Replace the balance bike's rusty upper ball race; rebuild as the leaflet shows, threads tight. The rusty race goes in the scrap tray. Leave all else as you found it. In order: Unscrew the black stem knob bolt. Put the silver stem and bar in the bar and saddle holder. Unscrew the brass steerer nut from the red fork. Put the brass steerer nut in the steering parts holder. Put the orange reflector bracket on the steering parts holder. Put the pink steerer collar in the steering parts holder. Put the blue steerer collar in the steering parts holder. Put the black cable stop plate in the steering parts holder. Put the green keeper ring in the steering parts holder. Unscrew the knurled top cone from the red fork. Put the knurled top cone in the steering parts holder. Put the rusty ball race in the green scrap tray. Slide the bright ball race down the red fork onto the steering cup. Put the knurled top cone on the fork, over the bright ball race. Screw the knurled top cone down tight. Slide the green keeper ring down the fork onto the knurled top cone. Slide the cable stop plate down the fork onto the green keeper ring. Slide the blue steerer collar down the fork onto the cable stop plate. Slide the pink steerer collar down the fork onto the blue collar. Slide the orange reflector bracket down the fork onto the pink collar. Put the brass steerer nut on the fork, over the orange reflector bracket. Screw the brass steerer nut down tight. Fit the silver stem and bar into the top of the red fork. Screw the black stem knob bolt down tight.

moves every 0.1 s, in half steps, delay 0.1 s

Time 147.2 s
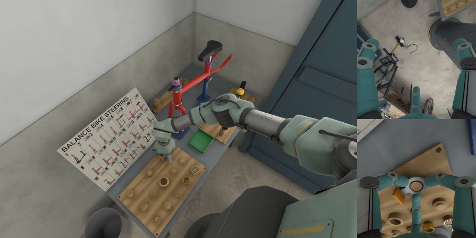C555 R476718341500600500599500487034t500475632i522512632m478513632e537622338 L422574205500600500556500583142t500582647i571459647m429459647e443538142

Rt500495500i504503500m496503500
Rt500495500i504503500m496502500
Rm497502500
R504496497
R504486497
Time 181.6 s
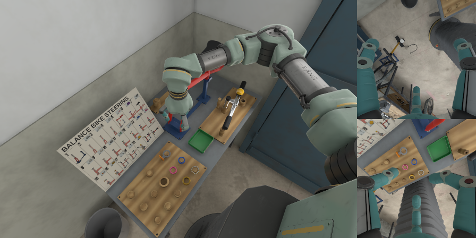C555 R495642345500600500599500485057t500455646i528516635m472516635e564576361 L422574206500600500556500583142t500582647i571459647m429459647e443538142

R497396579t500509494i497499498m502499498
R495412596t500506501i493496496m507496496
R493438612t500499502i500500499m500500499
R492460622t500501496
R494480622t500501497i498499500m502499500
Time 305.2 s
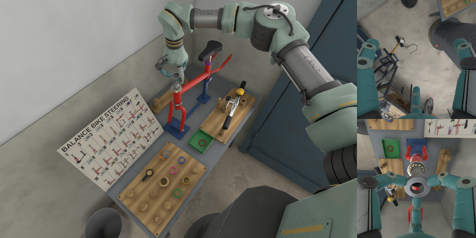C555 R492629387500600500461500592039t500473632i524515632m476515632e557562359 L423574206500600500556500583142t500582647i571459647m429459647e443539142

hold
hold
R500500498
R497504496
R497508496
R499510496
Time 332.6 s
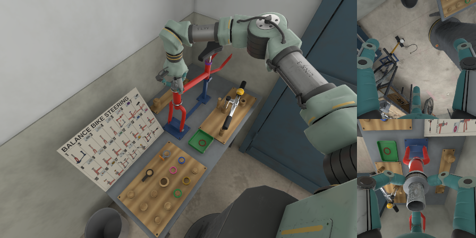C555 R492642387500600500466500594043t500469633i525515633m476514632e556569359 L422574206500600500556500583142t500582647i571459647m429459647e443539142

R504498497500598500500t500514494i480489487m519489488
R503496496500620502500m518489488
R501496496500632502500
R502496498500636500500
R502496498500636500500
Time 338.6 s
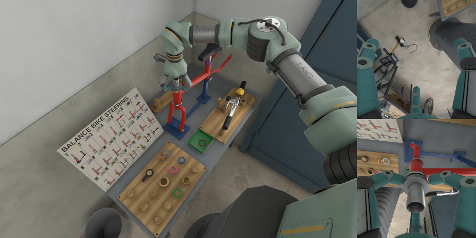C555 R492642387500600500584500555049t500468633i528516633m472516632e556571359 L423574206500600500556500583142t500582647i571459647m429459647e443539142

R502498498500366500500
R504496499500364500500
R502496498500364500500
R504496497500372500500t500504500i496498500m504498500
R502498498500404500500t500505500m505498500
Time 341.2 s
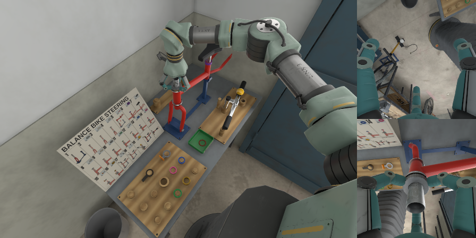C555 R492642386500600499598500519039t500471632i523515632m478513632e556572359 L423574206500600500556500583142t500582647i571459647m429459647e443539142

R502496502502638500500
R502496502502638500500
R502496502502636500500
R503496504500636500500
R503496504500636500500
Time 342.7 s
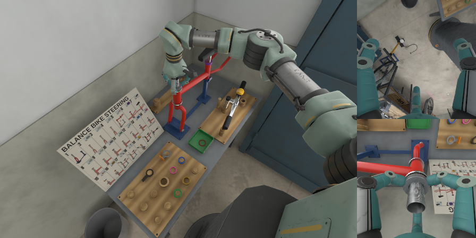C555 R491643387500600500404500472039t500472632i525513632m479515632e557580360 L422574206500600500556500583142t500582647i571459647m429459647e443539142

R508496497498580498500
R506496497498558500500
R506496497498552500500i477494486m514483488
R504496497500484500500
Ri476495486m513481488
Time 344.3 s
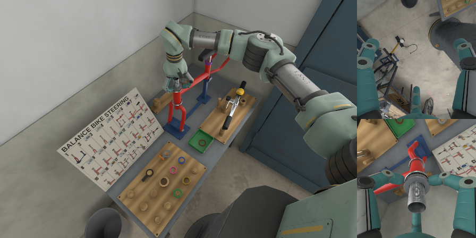C555 R491642387500600500402500518047t500467633i526517633m474516632e557581359 L423574206500600500556500583142t500582647i571459647m429459647e443539142

R502468498t500500499
R504450497
R504438497i501500500m499500500
R504430497i501499501
R504430497t500500501
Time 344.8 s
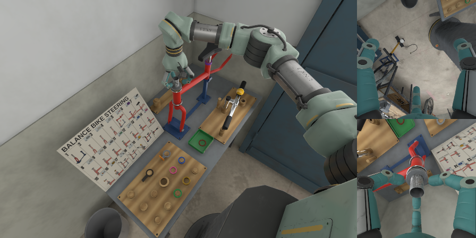C555 R491634387500600500402500518048t500467632i527517632m473516632e557578360 L423574206500600500556500583142t500582647i571459647m429459647e443539142

R504430499i501499501
R504438499
R504450497
R502466498
R502482498
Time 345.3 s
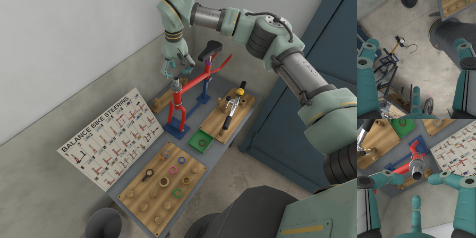C555 R492621387500600500402500518049t500467633i528516633m472516632e557570360 L423574206500600500556500583142t500582647i571459647m429459647e443539142

hold
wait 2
Rt500499502i502501502m498501503
Rt500488509i511506509m489506510
Rt500472514i527515514m473515515
Rt500460512i535520512m465520512
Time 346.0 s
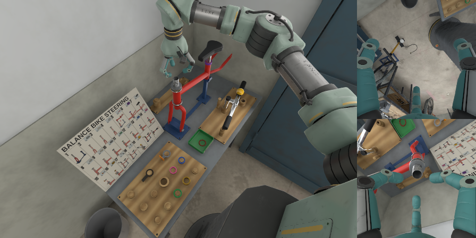C555 R492620387500600500402500518054t500465636i530517636m469518636e557569359 L423574206500600500556500583142t500582647i571459647m429459647e443539142

Rt500466505i532519505m468519505
Rt500476499i521512499m480512499
Ri510506498
hold
Rt500498500
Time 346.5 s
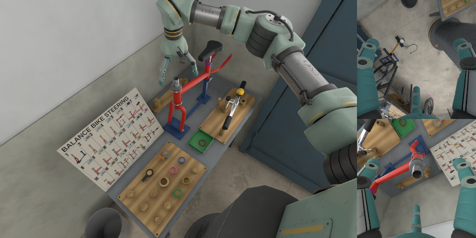C555 R492620387500600500402500518142t500419646i570541646m430540647e557569359 L423574206500600500556500583142t500582647i571459647m429459647e443539142

hold
R504494497t500507500i495497500m505497500
R504488497t500513500i489494500m511494500
R503480494498498502500t500512500i489494500
R502480482498494502500t500510500i490494500m510494500
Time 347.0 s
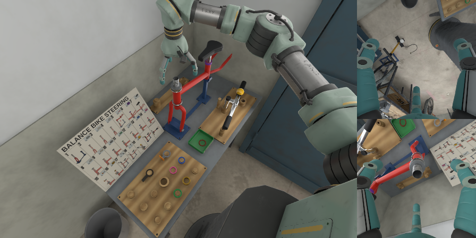C555 R492619387500600500402500518130t500427647i564537647m437536647e557568359 L423574206500600500556500583142t500582647i571459647m429459647e443539142

R501486462498488502500t500506500i490494500m510494500
R501496431500478500500t500505500i490494500m510494500
R501506405500468500500t500505500i490494500m510494500
R503516387500460500500t500506500i490494500m510494500
R502526379500456500500t500507500i489494500m510494500
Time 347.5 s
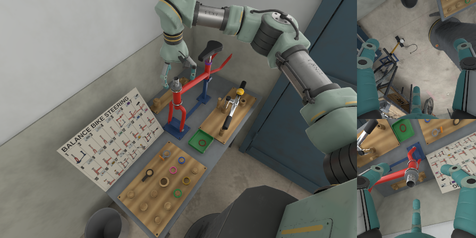C555 R491618375499600500400499503102t500437647i549528647m451528647e560568360 L423574206500600500556500583142t500582647i571459647m429459647e443539142

R502538379500454500500t500508500i490494500m510494500
R500548381500454500500t500509500i490494500m510494500
R501558387498454500500t500509500i490494500m510494500
R500568393498454500500t500509500i490494500m511494500
R501578399498454500500t500510500i495497500m505497500
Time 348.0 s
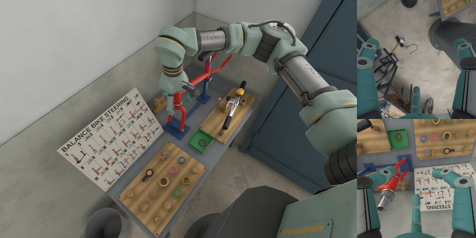C555 R491627352499600500404500473074t500448647i536521647m464521647e562574361 L423574206500600500556500583142t500582647i571459647m429459647e443539142

R501586405500452500500t500512500i496497500m505497500
R502596411500452500500t500512500i496498500
R503602417500454500500t500502500i498499500
R501606419500454500500t500507498i488493497m511494497
R501608421500454500500t500505500i499500500m501500500
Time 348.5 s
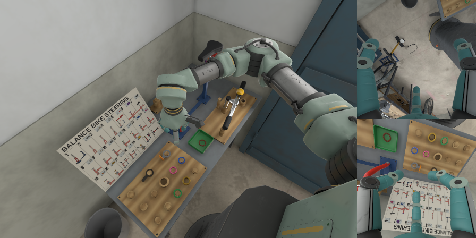C555 R491649329500600500421500438053t500462647i529516647m472516647e556585359 L422574206500600500556500583142t500582647i571459647m429459647e443539142

R500610421500454500500t500510498i490495497m510495497
R502610423498456502500t500518495i483490492m517490492
R502608423498454502500t500500501i504502501m496502501
R502608423500454502500t500495502
R502610423500454500500e454562460
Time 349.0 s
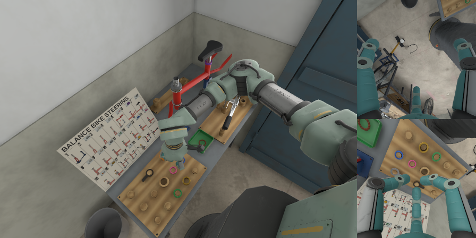C555 R491671314500600500444500417021t500478643i514508642m486508642e549600354 L422574206500600500556500583142t500582647i571459647m429459647e443539142

R502610423500456500500
R502606425500456500500
R501598431500460502500
R501586445500468502500
R501570462500476502500
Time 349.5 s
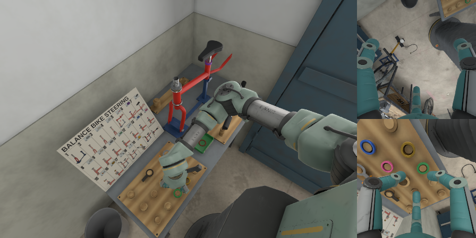C555 R490694298500600500474500403048t500468647i528516647m472516647e539614344 L422574205500600500556500583142t500582647i571459647m429459647e443539142

R503554479
R503538492
R504522499
hold
hold
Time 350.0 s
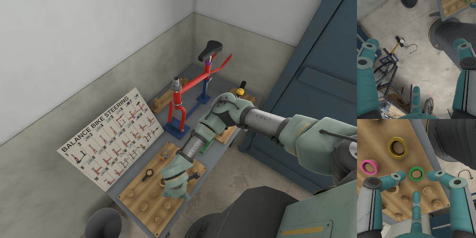C555 R490707293500600500485500401048t500468647i528516647m472516647e538622339 L422574205500600500556500583142t500582647i571459647m429459647e443539142

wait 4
R503498504
hold
hold
hold
R502510500
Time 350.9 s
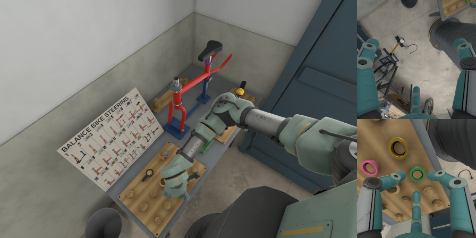C555 R490707293500600500485500401048t500468647i528516647m472516647e538622339 L422574205500600500556500583142t500582647i571459647m429459647e443539142

R504522499
R504532497
R504534497
R504530497
R502522500
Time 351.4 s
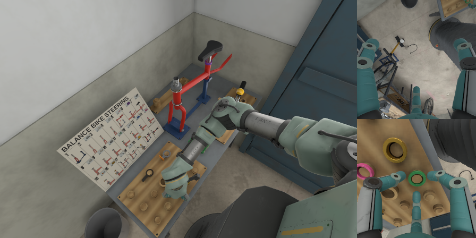C555 R490713293500600500485500401048t500468647i528516647m472516647e538625337 L422574205500600500556500583142t500582647i571459647m429459647e443539142

R504512499
hold
hold
R502498502t500505500i496498500m504498500
Rt500512500i490494500m510494500
Rt500504499i495497499m505497499
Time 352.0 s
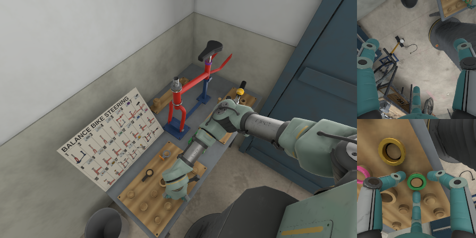C555 R491715293500600500485500401047t500469647i527516647m473516647e539627336 L422574205500600500556500583142t500582647i571459647m429459647e443539142

Rt500503500i498499500m502499500
Rt500504498i496498498m504498498
Rt500510497i489494496m511494496
Rt500515495i482490492m518490492
Rt500515494i481489491m519489491
hold
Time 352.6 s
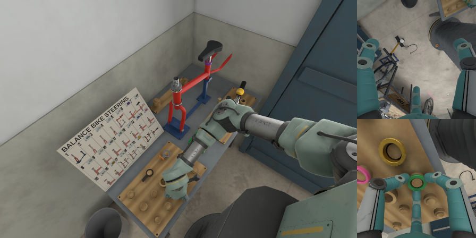C555 R491715293500600500485500401033t500477646i521513646m479513646e539627336 L422574205500600500556500583142t500582647i571459647m429459647e443539142

hold
R502488500t500516493i479488489m521488489
R502480500t500517493i479487489
R502466500t500517492m522487488
R502454502
R503440504e491462521
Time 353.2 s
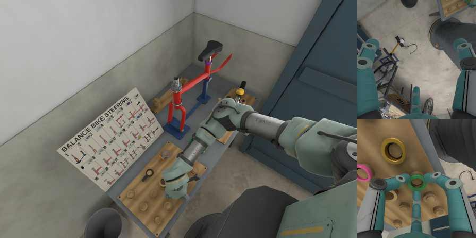C555 R491713293499600500485500401032t500477646i521512646m479512646e539625337 L422574205500600500556500583142t500582647i571459647m429459647e443539142

R502430512i478488488e492452527
R504418528
R504408544
R504398560
R503394568
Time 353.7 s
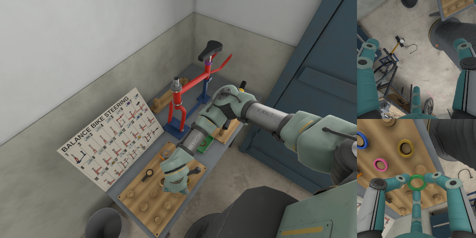C555 R491697297499600500485500401032t500477646i521513646m479512646e539615343 L422574205500600500556500583142t500582647i571459647m429459647e443539142

R502390572
R502390572
R502390574
R504390574
R504392574
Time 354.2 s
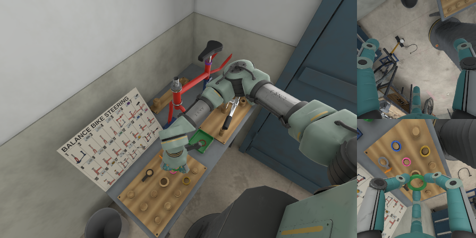C555 R491674312499600500485500401032t500477646i521513646m479512646e546598353 L422574206500600500556500583142t500582647i571459647m429459647e443539142

R504390572
R504392572
R502390572e530420516
R502392574e528424512
R502394576
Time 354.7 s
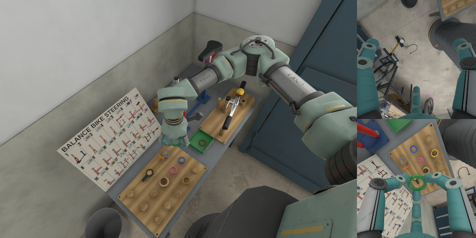C555 R491651328499600500485500401032t500477646i521513646m479512646e554582359 L422574206500600500556500583142t500582647i571459647m429459647e443539142

R503398582
R504402586
R505408594
R503416598
R502430607
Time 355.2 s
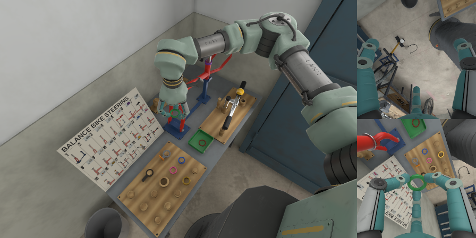C555 R491629346499600500485499401032t500477646i521513646m479512646e561568360 L422574206500600500556500583142t500582647i571459647m429459647e443539142

R503444615
R504462623
R503476625m522488488
R504488617
R503496600
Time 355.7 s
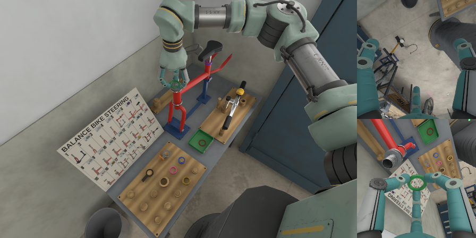C555 R491618372500600499484499401032t500477646i521513646m479512646e562561359 L423574206500600500556500583142t500582647i571459647m429459647e443539142

R504512572
R502528544
R502536518
R503534504
R502522500
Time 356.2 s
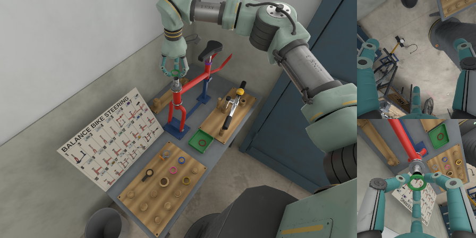C555 R491621387500600499485499401032t500477646i521513646m479513646e557563359 L422574206500600500556500583142t500582647i571459647m429459647e443539142

hold
hold
hold
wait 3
R503498496
hold
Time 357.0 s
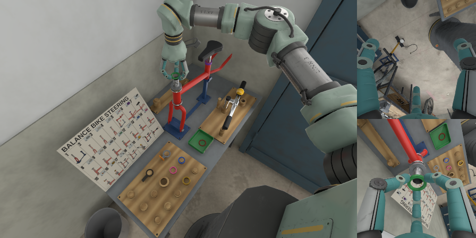C555 R491625387500600500485500401032t500477646i521513646m479513646e557565359 L423574206500600500556500583142t500582647i571459647m429459647e443539142

hold
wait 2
R502502498
R501506496
R501510496
R503510496
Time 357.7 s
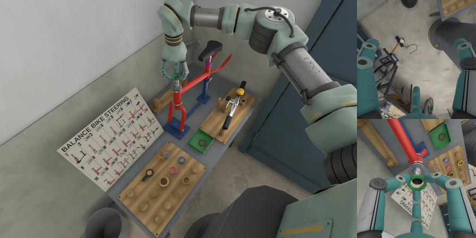C555 R491626387500600500485500401032t500477646i521513646m479513646e557565359 L423574206500600500556500583142t500582647i571459647m429459647e443539142

R504510497
R504510497
R502512498
R502512498
R502512498
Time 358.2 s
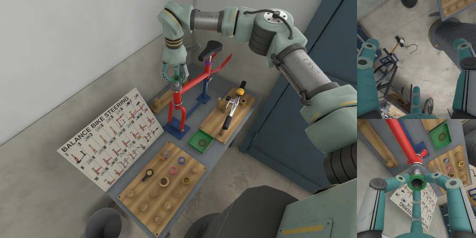C555 R491629387500600500485500401032t500477646i521513646m479513646e557567359 L423574206500600500556500583142t500582647i571459647m429459647e443539142

R502510498
R502510498
R504510497
R504510497
R504510497
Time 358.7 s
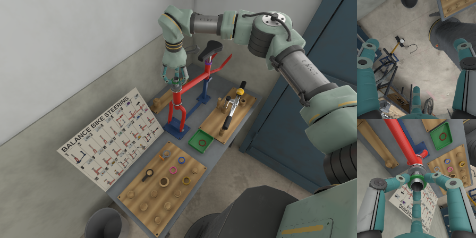C555 R491632387500600500485500401032t500477646i521513646m479513646e557568359 L423574206500600500556500583142t500582647i571459647m429459647e443539142

R502510500
R502510500
R502510500
R502510498
R502512498
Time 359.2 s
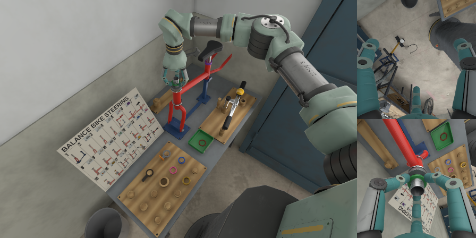C555 R491634387499600500485500401032t500477646i521513646m479513646e557570360 L423574206500600500556500583142t500582647i571459647m429459647e443539142

R502510498
R502508498m523489488
R502498498
hold
hold
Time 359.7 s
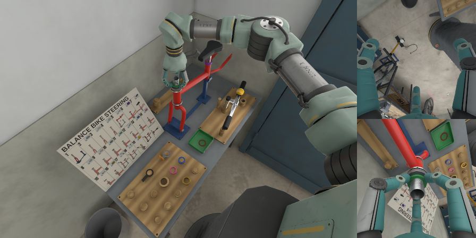C555 R491636387499600500484500401031t500477646i521512646m479513646e557571360 L423574205500600500556500583142t500582647i571459647m429459647e443539142

hold
hold
hold
Rt500512495i483491493m517490492
Rt500504499i494497498m506497498
Rt500499500i501500500m499500500
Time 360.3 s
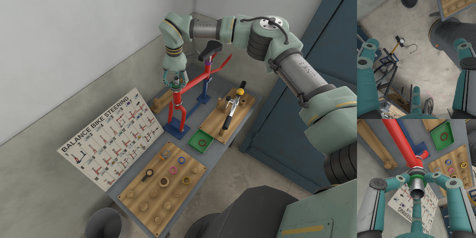C555 R491636387500600500485500401032t500477646i521512646m479513646e557571360 L423574206500600500556500583142t500582647i571459647m429459647e443538142

Rt500498500i502501500m498501500
Rt500497500i503502500m498502500
Rt500496500i503502500m497502500
Rt500494500i505503500m495502500
R504496497i503502500m496501500
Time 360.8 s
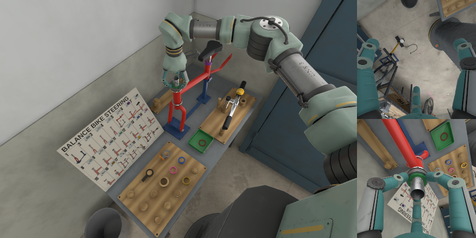C555 R491636387500600500485500401040t500473647i525514646m476515647e557571360 L422574206500600500556500583142t500582647i571459647m429459647e443539142

hold
hold
R502494500t500499500
R502484500
R502472498
R502452498
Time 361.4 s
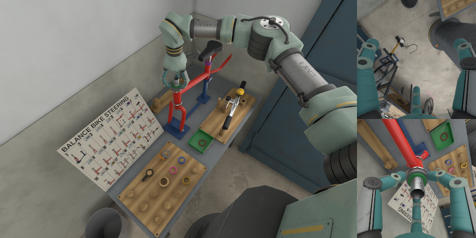C555 R491635387499600500485500401047t500468647i527516646m473516647e557571360 L423574206500600500556500583142t500582647i571459647m429459647e443539142

R504436497
R501424496500498500500
R499426490
R493438477500492498500
R485456464500486498500
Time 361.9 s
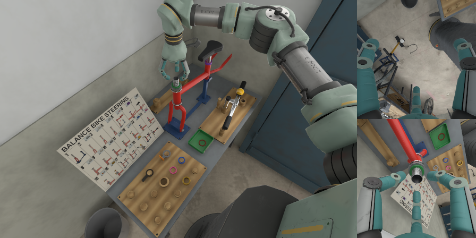C555 R491623386499600500485500401047t500468647i527516646m473516647e557564359 L423574206500600500556500583142t500582647i571459647m429459647e443538142

R474480439500476500500
R463498420500468500500
R455514405500460500500
R454526399500458500500
R456536401500456500500
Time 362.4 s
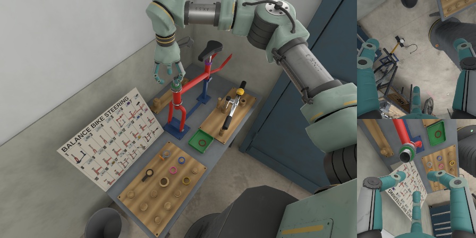C555 R485619374500600500503500400047t500468647i527516646m473516647e554561358 L423574206500600500556500583142t500582647i571459647m429459647e443539142

R457546405500456502500
R460554413500454500500
R463564418498454500500
R466572424498454500500
R468582428498456502500
